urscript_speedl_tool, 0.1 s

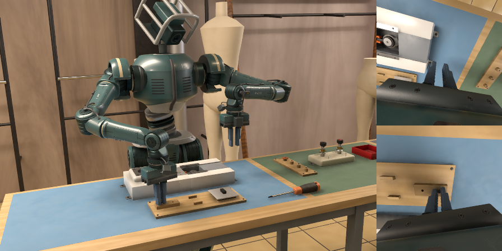R -108 522 1158, 1 100 0, -82 1 -57, 8. L 172 421 1465, -1 100 0, 94 1 35, 17. Base. Camera 556, -1 23 97, 100 3 0

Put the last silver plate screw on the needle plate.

speedl(in_tool([0.001, 0.000, -0.034, 0.00, 0.00, 0.00]), a=5) # right
rq_move(255) # right
speedl(in_tool([0.000, 0.000, 0.000, 0.00, 0.00, 0.00]), a=5) # left
rq_move(216) # left
set_base([0.000, 0.000, 0.00])
